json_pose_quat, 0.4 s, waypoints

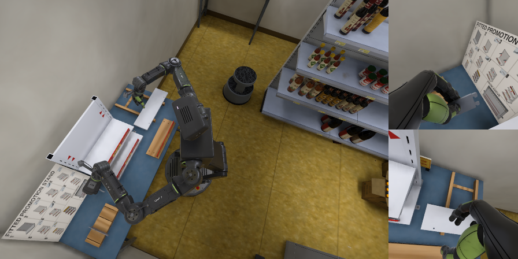R 372 -300 315, -23 35 -91, 66 -63 -41, 49, tips 15 15 124, 24 79 125, 6 79 125, -10 41 66, -21 39 60. L 628 225 261, 33 -10 -94, -39 -92 -4, 0, tips 15 -39 124, 23 -52 125, 6 -51 126, -11 -43 56, -22 -42 51. Base. Camera 107 354 1394, -8 -40 -91, -100 3 8
{"right": {"position": [0.372, -0.300, 0.315], "rotation": [0.211, -0.901, -0.376, 0.041], "gripper": 0.049, "thumb": [0.015, 0.015, 0.124], "index": [0.024, 0.079, 0.125], "middle": [0.006, 0.079, 0.125], "ring": [-0.010, 0.041, 0.066], "little": [-0.021, 0.039, 0.060]}, "left": {"position": [0.628, 0.225, 0.261], "rotation": [0.017, 0.964, -0.199, 0.174], "gripper": 0.000, "thumb": [0.015, -0.039, 0.124], "index": [0.023, -0.052, 0.125], "middle": [0.006, -0.051, 0.126], "ring": [-0.011, -0.043, 0.056], "little": [-0.022, -0.042, 0.051]}, "base": [0.000, 0.000, 0.000]}

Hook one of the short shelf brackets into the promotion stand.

{"right": {"rotation": [0.210, -0.902, -0.376, 0.041], "index": [0.024, 0.078, 0.126], "middle": [0.006, 0.079, 0.126], "ring": [-0.010, 0.041, 0.065], "little": [-0.022, 0.039, 0.060]}, "left": {"position": [0.652, 0.162, 0.331], "rotation": [0.006, 0.964, -0.198, 0.180], "gripper": 0.001, "thumb": [0.017, -0.059, 0.116], "index": [0.021, -0.042, 0.121], "middle": [0.005, -0.041, 0.120], "ring": [-0.011, -0.043, 0.055], "little": [-0.021, -0.041, 0.051]}}
